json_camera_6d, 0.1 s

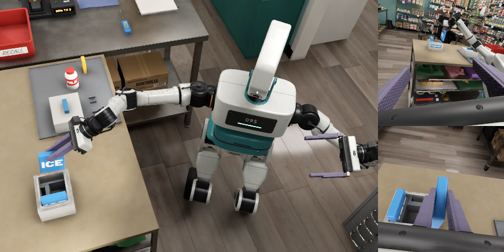R -499 103 1452, -82 51 25, -32 -77 55, 22. L 446 112 1480, -100 5 1, -4 -96 28, 128. Base. Camera 1471, 10 -61 -79
{"right": {"position": [-0.499, 0.103, 1.452], "rotation": [-0.473, -0.377, -0.797, -0.317, -0.771, 0.552], "gripper": 0.022}, "left": {"position": [0.446, 0.112, 1.480], "rotation": [-0.021, -0.281, -0.959, -0.044, -0.959, 0.282], "gripper": 0.128}, "base": [0.000, 0.000, 0.000]}

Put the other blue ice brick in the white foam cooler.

{"right": {"position": [-0.502, 0.122, 1.445], "rotation": [-0.459, -0.384, -0.801, -0.317, -0.772, 0.552], "gripper": 0.000}, "left": {"position": [0.447, 0.111, 1.480], "rotation": [-0.021, -0.281, -0.959, -0.043, -0.958, 0.282], "gripper": 0.128}, "base": [0.000, 0.000, 0.000]}
